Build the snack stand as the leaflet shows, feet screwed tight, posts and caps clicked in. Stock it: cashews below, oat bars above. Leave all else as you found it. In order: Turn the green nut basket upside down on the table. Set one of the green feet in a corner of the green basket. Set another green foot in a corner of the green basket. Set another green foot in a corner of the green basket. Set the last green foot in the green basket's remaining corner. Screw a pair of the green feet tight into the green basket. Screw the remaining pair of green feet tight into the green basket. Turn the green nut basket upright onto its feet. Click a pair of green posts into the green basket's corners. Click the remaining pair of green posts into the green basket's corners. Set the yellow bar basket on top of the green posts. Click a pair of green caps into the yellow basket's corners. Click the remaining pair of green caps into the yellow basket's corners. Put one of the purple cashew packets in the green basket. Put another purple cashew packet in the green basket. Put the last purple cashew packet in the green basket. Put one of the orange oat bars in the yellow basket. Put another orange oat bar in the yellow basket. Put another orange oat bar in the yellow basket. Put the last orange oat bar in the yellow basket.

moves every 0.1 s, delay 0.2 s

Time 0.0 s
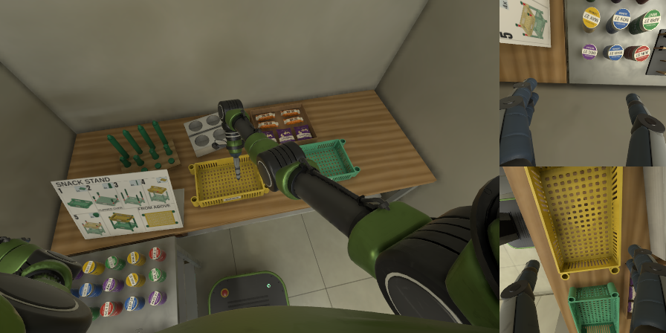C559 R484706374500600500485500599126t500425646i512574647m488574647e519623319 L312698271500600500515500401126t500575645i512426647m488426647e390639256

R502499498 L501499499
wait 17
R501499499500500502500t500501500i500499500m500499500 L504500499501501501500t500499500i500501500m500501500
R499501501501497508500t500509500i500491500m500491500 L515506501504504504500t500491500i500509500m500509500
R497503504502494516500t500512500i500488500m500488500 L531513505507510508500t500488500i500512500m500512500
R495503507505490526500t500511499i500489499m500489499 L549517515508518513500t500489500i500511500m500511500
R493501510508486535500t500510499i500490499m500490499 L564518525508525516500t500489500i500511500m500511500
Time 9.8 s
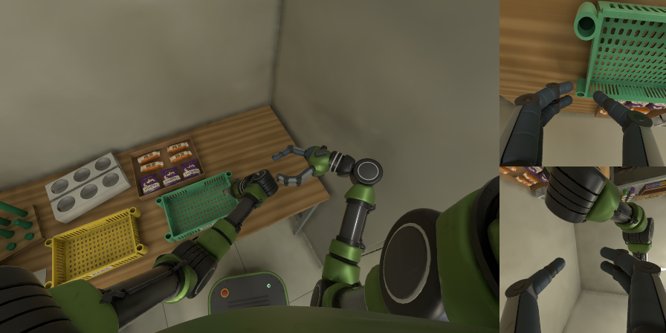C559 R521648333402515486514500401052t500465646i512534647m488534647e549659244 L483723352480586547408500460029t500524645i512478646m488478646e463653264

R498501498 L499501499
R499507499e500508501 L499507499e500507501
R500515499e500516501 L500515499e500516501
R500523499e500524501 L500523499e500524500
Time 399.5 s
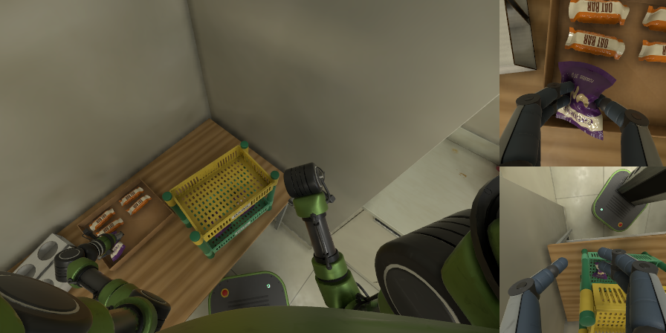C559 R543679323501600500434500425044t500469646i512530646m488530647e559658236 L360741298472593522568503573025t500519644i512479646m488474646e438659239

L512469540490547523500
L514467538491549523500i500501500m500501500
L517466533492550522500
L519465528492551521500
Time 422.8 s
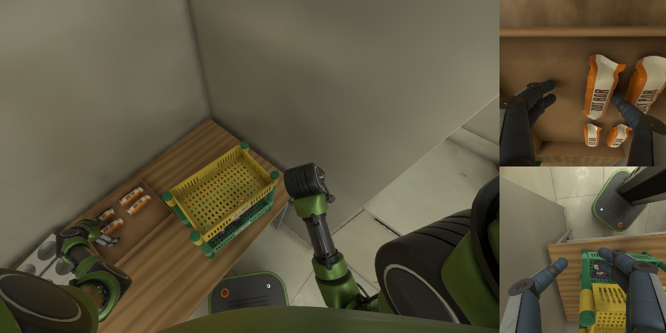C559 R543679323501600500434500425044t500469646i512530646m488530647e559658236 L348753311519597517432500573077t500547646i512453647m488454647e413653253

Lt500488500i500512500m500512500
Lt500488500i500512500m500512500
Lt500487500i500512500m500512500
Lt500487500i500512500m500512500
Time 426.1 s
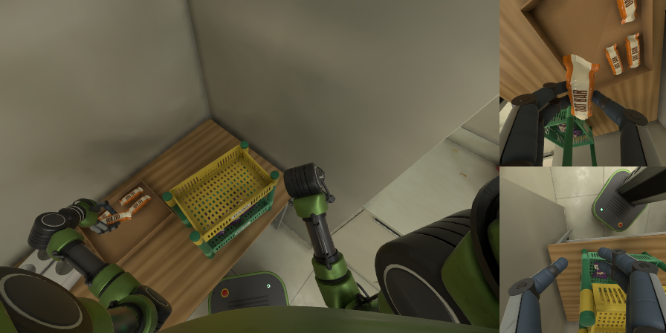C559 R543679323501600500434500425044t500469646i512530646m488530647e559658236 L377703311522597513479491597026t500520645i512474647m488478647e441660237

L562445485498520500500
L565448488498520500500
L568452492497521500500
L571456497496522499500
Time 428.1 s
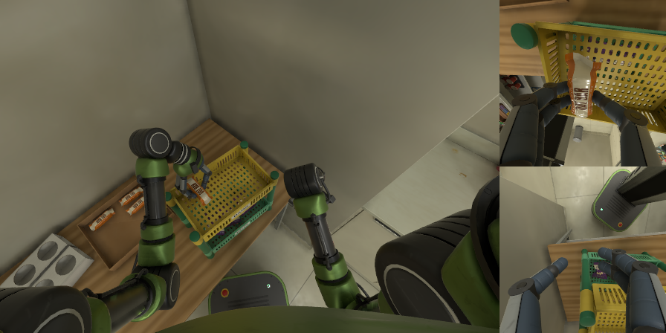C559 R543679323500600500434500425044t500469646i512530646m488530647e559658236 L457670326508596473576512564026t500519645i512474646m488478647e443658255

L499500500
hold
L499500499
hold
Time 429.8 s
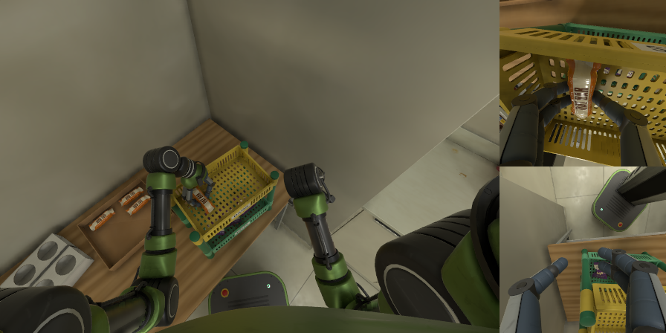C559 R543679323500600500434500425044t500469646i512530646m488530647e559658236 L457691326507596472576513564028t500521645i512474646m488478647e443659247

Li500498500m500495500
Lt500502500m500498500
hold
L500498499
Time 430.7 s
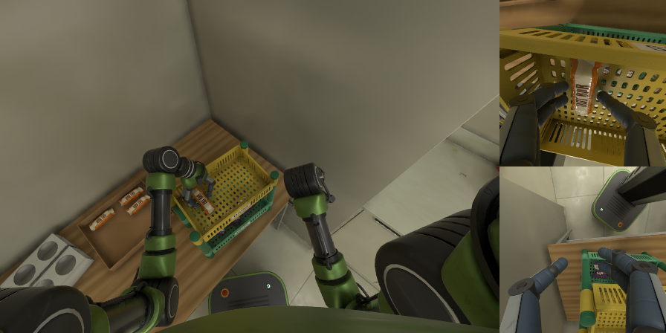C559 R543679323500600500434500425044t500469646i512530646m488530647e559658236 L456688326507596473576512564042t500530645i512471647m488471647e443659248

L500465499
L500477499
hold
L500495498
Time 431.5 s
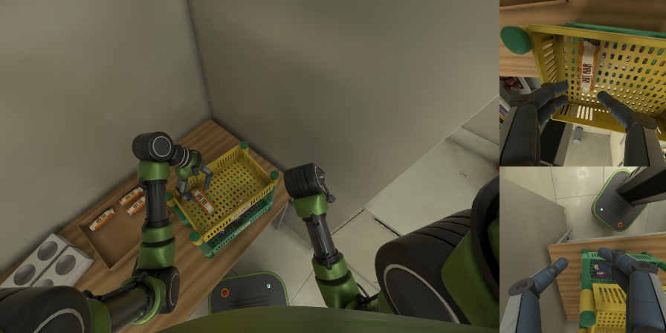C559 R543679323500600500434500425044t500469646i512530646m488530647e559658236 L457674326507596473576512564042t500530645i512471647m488471647e443658253

L495495507506506504500t500504500i500495500m500496500
L488491514513513508500t500513500i500487500m500487500
L478487522521523514500t500518500i500482500m500482500
L469485526525530519500m500485500
L460486527526535524500
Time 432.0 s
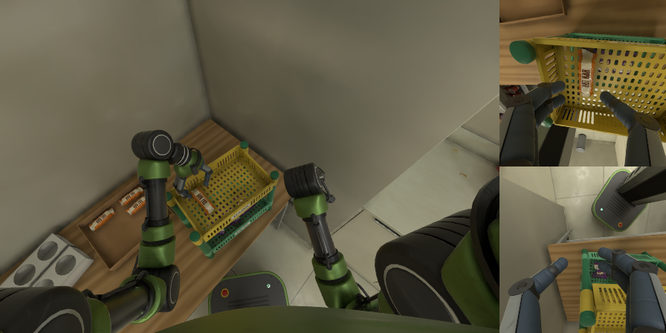C559 R543679323500600500434500425044t500469646i512530646m488530647e559658236 L453672330498599483582511556064t500541646i512460647m488461647e443658254

L453488526525538527500
L448491522521540529500
L445495519518541531500i500499500
L444498515514542532500
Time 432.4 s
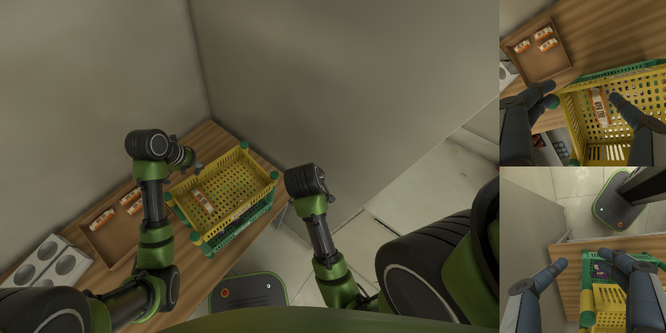C559 R543679323500600500434500425044t500469646i512530646m488530647e559658236 L438668339471594517594525525079t500548645i512453647m488452647e442658253

L444501512510543532500
L446505509506544531500
L447508506503544531500
L450512504500545530500
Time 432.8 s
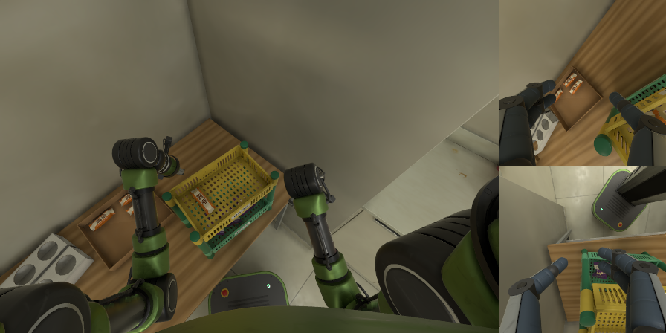C559 R543679323500600500434500425044t500469646i512530646m488530647e559658236 L420668344456577546582555488079t500549645i512452647m488452647e442659247

L452514502497546529500
L454517500494546528500
L456520498491546527500
L458524495488546526500
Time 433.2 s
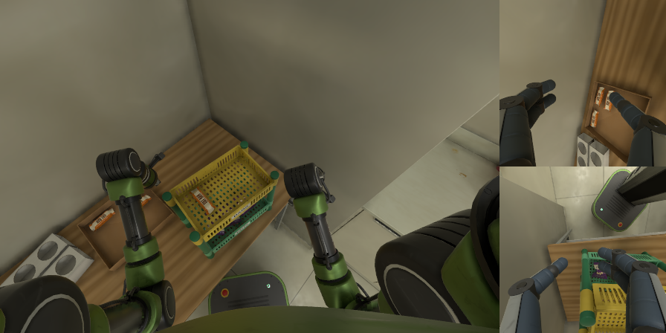C559 R543679323500600500434500425044t500469646i512530646m488530647e559658236 L404672346461564566546576453079t500549645i512452647m488452647e441659243

L460527494486547525500
L461529492484547523500
L462531491482547522500
L463532490480546521500
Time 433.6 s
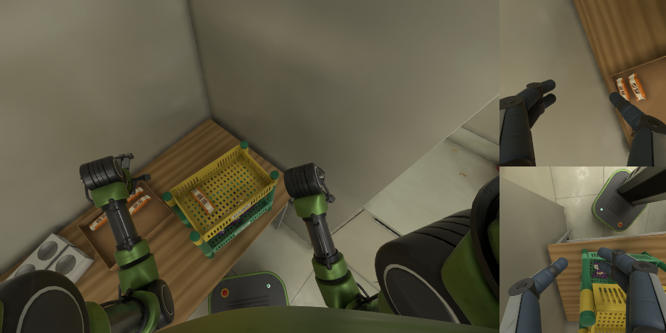C559 R543679323500600500434500425044t500469646i512530646m488530647e559658236 L391680345480566573494573432079t500549645i512452647m488452647e439659244

L465534488478546519500
L465535487477545518500
L465536486476545517500
L465535485475545516500
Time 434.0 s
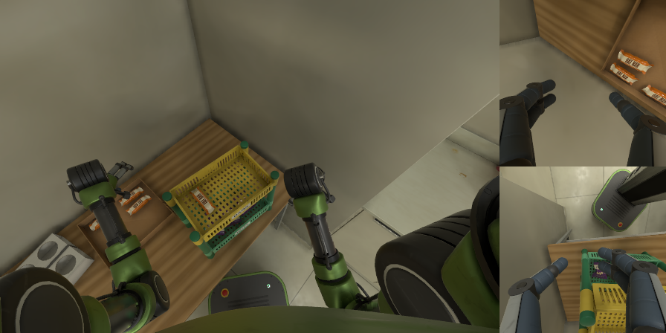C559 R543679323500600500434500425044t500469646i512530646m488530647e559658236 L379691342500579561445551434079t500549645i512452647m488452647e435658249

L465534485474545516500
L465534484472545515500
L465533484471544515500
L465531484471543514500
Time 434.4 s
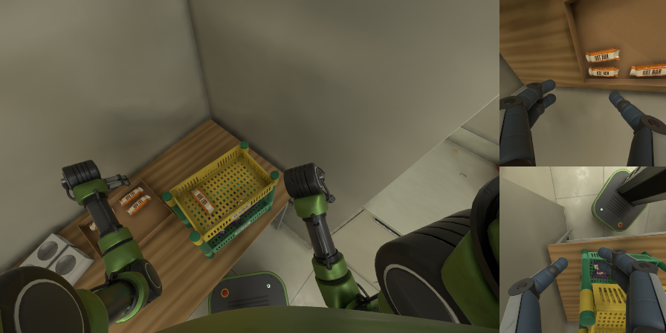C559 R543679323501600500434500425044t500469646i512530646m488530647e559658236 L368703337509594534411523461079t500549645i512452647m488452647e429656255

L465529484471543514500
L465527484470543513500
L464524485469543514500
L464521487469542514500
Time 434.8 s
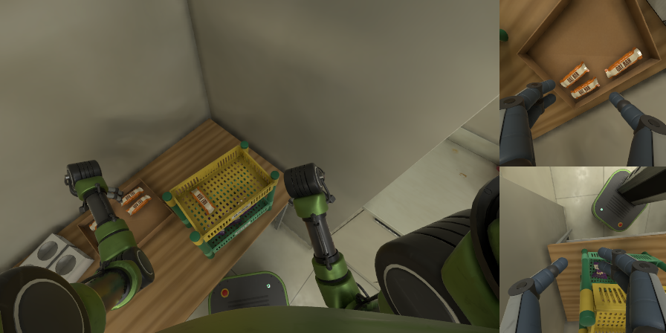C559 R543679323501600500434500425044t500469646i512530646m488530647e559658236 L357714331503600498400503503079t500549645i512452647m488452647e424654262

L465518490470541514500
L470514492473536513500
L476510495478530511500
L485505497486520507500
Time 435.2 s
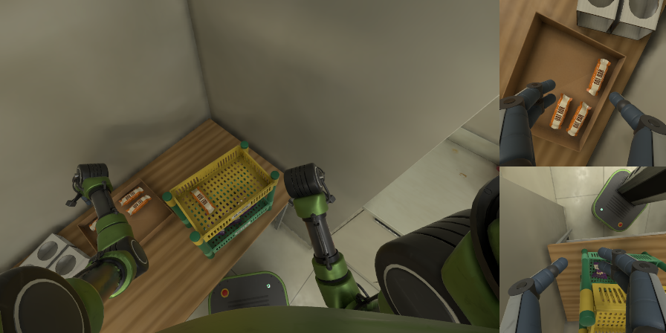C559 R543679323501600500434500425044t500469646i512530646m488530647e559658236 L345720327481593468412498547079t500549645i512452647m488452647e421651267

L492502498
hold
L500499498499501501500
hold
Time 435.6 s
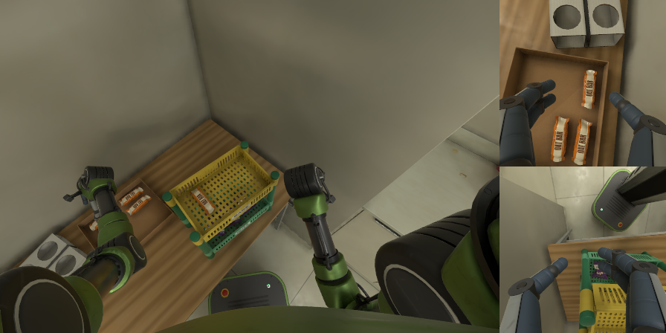C559 R543679323501600500434500425044t500469646i512530646m488530647e559658236 L340721326469587461421500562079t500549645i512452647m488452647e420650269

hold
hold
hold
hold
R502500499 L501498498
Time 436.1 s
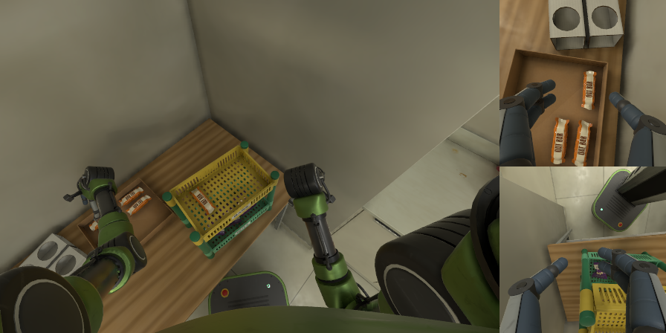C559 R543679323501600500434500425044t500469646i512530646m488530647e559658236 L340721326469586461422500562079t500549645i512452647m488452647e420650269

hold
hold
L501499499
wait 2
R501502499 L501501499
R501508499e500509500 L501508499e500509500
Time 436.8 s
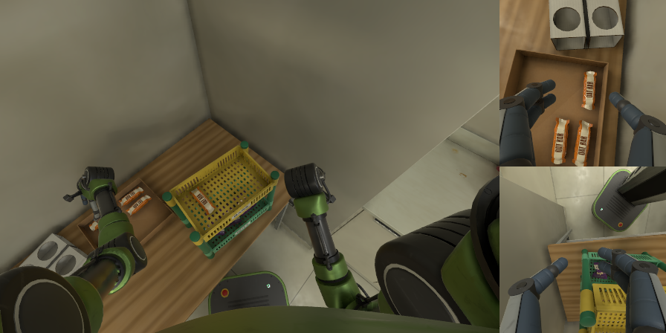C559 R543679323501600500434500425044t500469646i512530646m488530647e559658236 L340721326469586461421500562079t500549645i512452647m488452647e420651268

R501518498e500518499 L501517499e500518500
R501526498e500526499 L501526499e500525501
R501529499e500528499 L501529500e499528501
R501527500e500529501 L500527500e500528501
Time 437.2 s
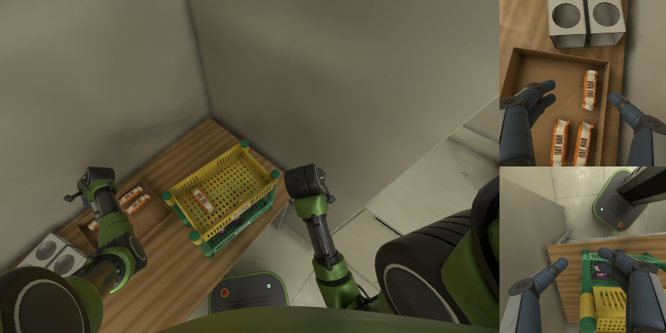C559 R543680323501600500434500425044t500469646i512530646m488530647e559658235 L341722326469586461421500562079t500549645i512452647m488452647e420651269

R501520499e499524502 L500519500e500524500
hold
hold
L501500498
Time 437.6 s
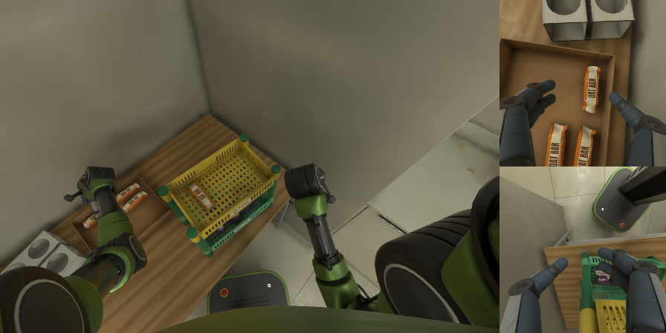C559 R543679323501600500434500425044t500469646i512530646m488530647e559658235 L340721326469586461422500562079t500549645i512452647m488452647e420651268

hold
hold
hold
L499507498
L496515496501499500500
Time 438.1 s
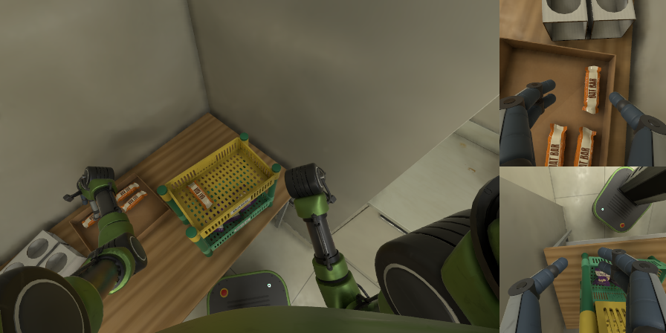C559 R543679323501600500434500425044t500469646i512530646m488530647e559658236 L340721326469586461421500562079t500549645i512452647m488452647e420651268

L494525493
L492532491500498500500
L494535492
L495534495500499500500
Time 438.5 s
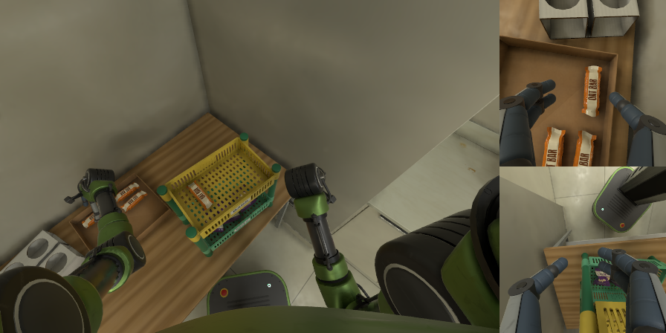C559 R543679323501600500434500425044t500469646i512530646m488530647e559658236 L339726324469587461421500561079t500549645i512452647m488452647e418649270

L498530497
L499523498
L501514499
R501500499
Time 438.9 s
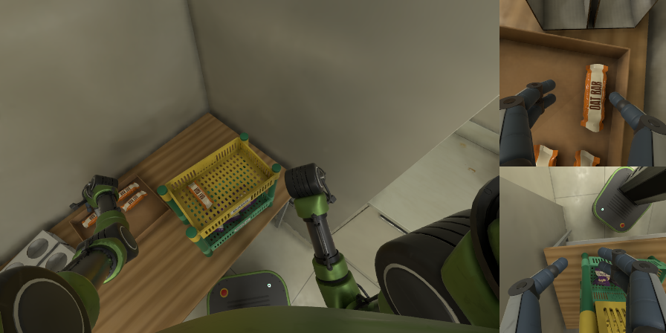C559 R543679323501600500434500425044t500469646i512530646m488530647e559658236 L337737323470586460420500560079t500549645i512452647m488452647e413645275

Lt500501500
Lt500496500i500504500m500504500
Lt500488500i500512500m500512500
Lt500488500i500512500
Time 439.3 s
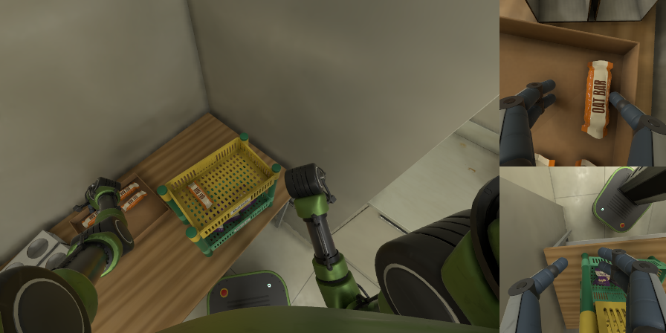C559 R543679323501600500434500425044t500469646i512530646m488530647e559658236 L337740323470587460420500560079t500548645i512452647m488452647e412644277

Lt500488500i500512500m500512500
Lt500488500i500512500m500512500
Lt500488500i500512500m500512500
Lt500488500i500512500m500512500
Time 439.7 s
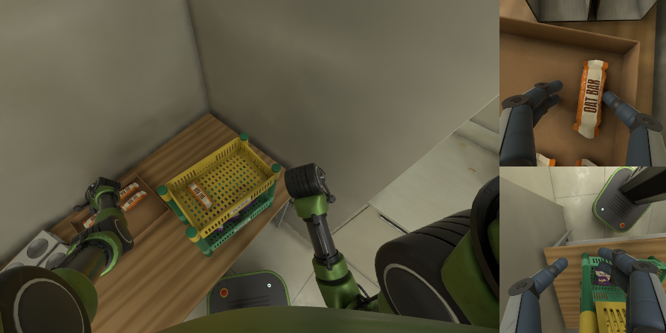C559 R543679323500600500434500425044t500469646i512530646m488530647e559658236 L337740323470587460420500560056t500535646i512466647m488460647e412644277

Lt500488500i500512500m500512500
Lt500495500i500505500m500512500
Lt500494500i500506500m500513500
Li500506499m500513499
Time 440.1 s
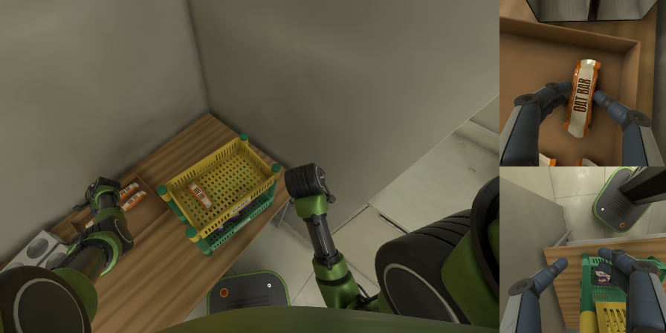C559 R543679323500600500434500425044t500469646i512530646m488530647e559658236 L337740323470587460420500560031t500522646i512478647m488469647e412644277

Lt500497499i500503499m500503499
L499500499t500494498i500505498m500503499
L499495499m500503499
L500489499i500505499
